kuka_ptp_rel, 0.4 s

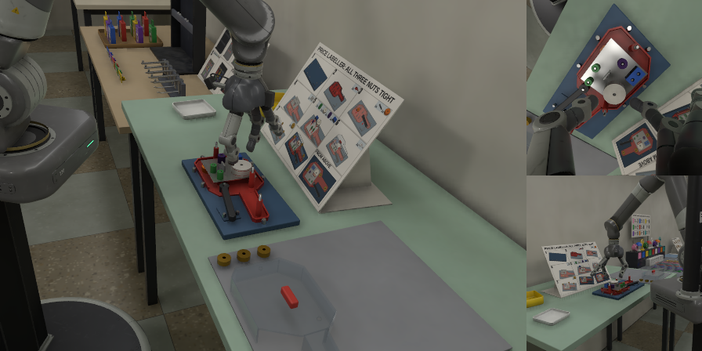R joints -11 16 11 116 -19 56 -58, 491 170 957, 0 0 -100, 38 93 0, 54, tips 0 -39 175, 30 124 158, 0 38 178, -30 121 161. Torso joints 718. Base. Camera 608 -770 1450, -6 86 -51, 99 12 9

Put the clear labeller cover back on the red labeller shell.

PTP_REL {A1 0.17, A2 -1.45, A3 0.14, A4 -0.64, A5 -0.30, A6 2.43, A7 -1.10}
GRIP(53.9)
SET_ring({ring_x 0.0, ring_y 1.1, ring_z -0.6})
